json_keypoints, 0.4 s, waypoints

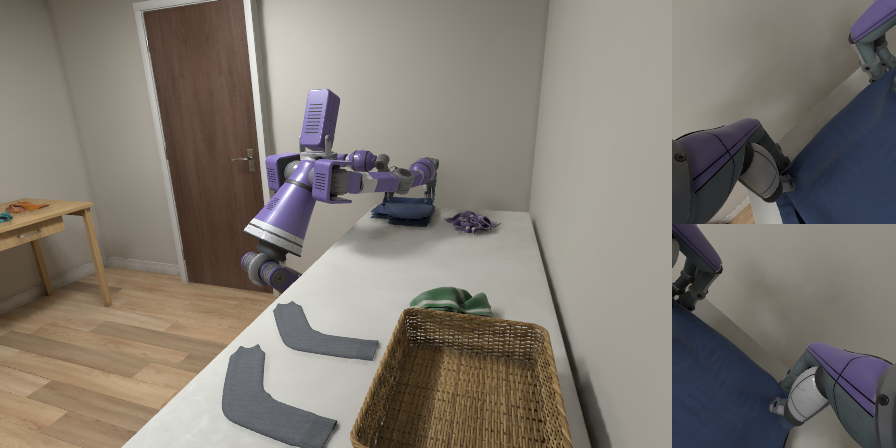R 727 -151 842, -9 -8 -99, 80 59 -12, 1, tips 20 32 124, 21 50 126, 4 47 126, -13 47 122. L 624 25 842, -20 -8 -98, -91 -36 21, 3, tips 16 -32 124, 21 -50 126, 5 -49 127, -13 -48 122. Base. Camera -969 -1477 1393, 60 74 -30, 77 -64 -5
{"right": {"points": [737.9, -142.2, 961.3, 718.1, -157.7, 843.5, 735.1, -145.1, 840.9], "thumb": [20.2, 32.3, 124.1], "index": [21.1, 50.2, 125.6], "middle": [4.3, 47.2, 125.6], "ring": [-12.9, 47.0, 122.1]}, "left": {"points": [647.9, 34.1, 958.9, 614.1, 20.5, 844.0, 634.6, 28.6, 839.2], "thumb": [16.0, -32.2, 124.2], "index": [21.4, -50.3, 125.7], "middle": [5.1, -49.4, 126.5], "ring": [-12.9, -47.7, 121.9]}, "base": [0.0, 0.0, 0.000]}

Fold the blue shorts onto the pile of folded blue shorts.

{"right": {"points": [738.1, -143.9, 961.8, 720.4, -157.0, 843.4, 736.4, -145.2, 841.4], "thumb": [18.7, 60.8, 112.1], "index": [19.1, 35.7, 118.1], "middle": [4.8, 44.7, 122.1], "ring": [-12.9, 52.0, 122.1]}, "left": {"points": [647.4, 34.4, 959.8, 616.5, 22.0, 844.1, 634.8, 29.2, 840.2], "thumb": [18.5, -61.2, 111.7], "index": [19.4, -35.8, 118.2], "middle": [4.6, -44.9, 121.6], "ring": [-13.4, -54.2, 122.4]}}
